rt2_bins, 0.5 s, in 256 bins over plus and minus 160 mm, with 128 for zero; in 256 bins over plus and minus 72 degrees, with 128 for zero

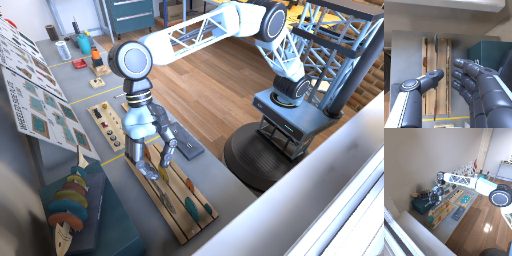R 883 185 953, 4 40 -91, 99 7 8, 18, tips 0 -22 176, 30 19 178, 0 19 178, -30 19 178. Camera 985 522 1439, -38 -60 -71, -86 52 2

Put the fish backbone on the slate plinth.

0 128 128 111 128 128 128 225 128 128 128 128 128 128 128 128 128 128 128 128
